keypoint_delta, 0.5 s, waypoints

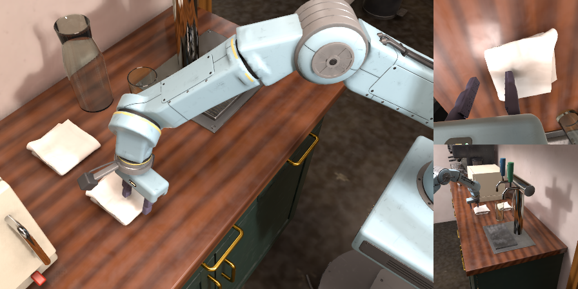R -175 700 439, -23 97 -13, -76 -9 64, 46. Base. Camera 1652, 0 78 63, 100 0 0

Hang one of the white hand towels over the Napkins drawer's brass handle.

R502522501502500501502500501
